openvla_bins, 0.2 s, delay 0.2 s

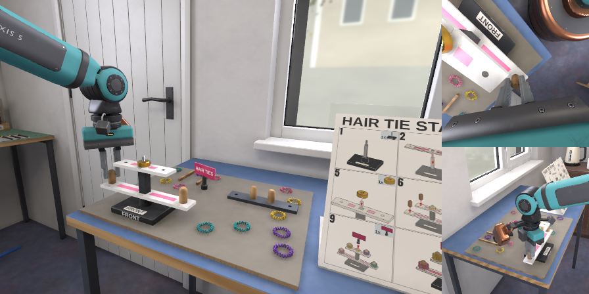R -287 67 598, -3 97 24, -84 10 -54, 17. Camera 1059, 3 -97 -23

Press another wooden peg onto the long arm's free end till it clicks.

128 124 128 128 128 128 0
